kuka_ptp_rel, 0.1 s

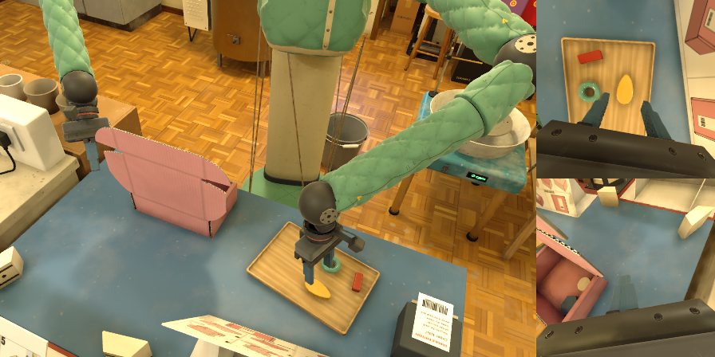R joints 81 88 -111 115 61 -19 18, 662 -531 141, 65 29 -70, 41 -91 0, 0. L joints 87 23 -113 84 80 -69 116, 859 69 88, 10 13 -99, 77 -63 0, 56. Torso joints 797. Camera 1379 -34 888, -71 -4 -71, -11 99 5

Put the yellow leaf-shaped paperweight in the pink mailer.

L: PTP_REL {A1 -0.08, A2 -0.13, A3 0.00, A4 -0.28, A5 0.11, A6 -0.25, A7 0.35}
